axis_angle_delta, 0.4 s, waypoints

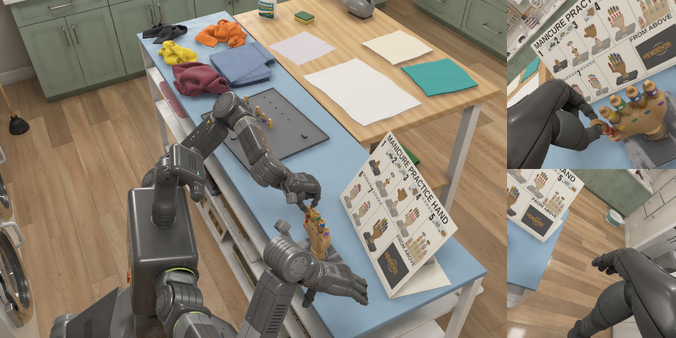R 411 -401 322, 0 0 -100, 100 0 0, 96, tips 15 -12 123, 21 106 124, 4 106 125, -13 107 122, -28 104 102. L 484 -21 195, 8 1 -100, -98 -18 -8, 0, tips 15 -37 124, 16 -58 125, 7 -45 63, -10 -43 56, -22 -42 51. Base. Camera 146 -986 1296, 14 72 -68, 97 -24 -5

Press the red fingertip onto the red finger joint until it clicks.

right position: 0.1 0.1 0.0; rotation: -0.53 0.85 -0.04 0.4; thumb: 0.0 0.0 0.0
left position: 0.0 0.0 -1.0; rotation: 0.57 0.82 0.11 0.4; gripper: 0.0; thumb: 0.3 -1.1 -0.3; index: 0.2 1.1 -0.4; middle: 0.0 0.0 0.0; ring: 0.0 0.0 0.0; little: 0.0 0.0 0.0
base: 0.0 0.0 0.0
